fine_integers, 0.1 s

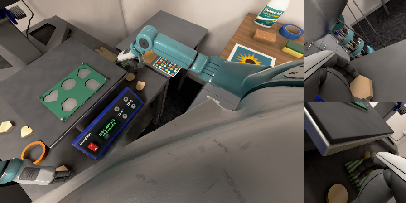R 537 -136 889, 1 1 -100, 73 68 1, 66, tips 15 6 124, 21 88 125, 4 88 125. L 246 305 836, -1 -1 -100, 60 80 -2, 48, tips 15 -13 124, 21 -76 126, 4 -77 126. Base. Head -30 64. Camera 107 -31 1384, 38 -22 -90, -50 -87 0
53686,-13559,88939,12528,28797,204,6621,1529,650,12426,2101,8767,12541,418,8775,12533,24578,30464,83600,-9839,-29769,268,4813,1489,-1350,12447,2097,-7620,12559,430,-7705,12559,0,0,0,-5246,11178

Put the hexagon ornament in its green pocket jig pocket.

53688,-13556,88937,12528,28798,203,6617,1533,615,12425,2104,8747,12542,414,8754,12531,24580,30464,83850,-9836,-29773,264,3165,1591,-2525,12298,2096,-7189,12458,430,-7407,12459,6,0,0,-5247,11173
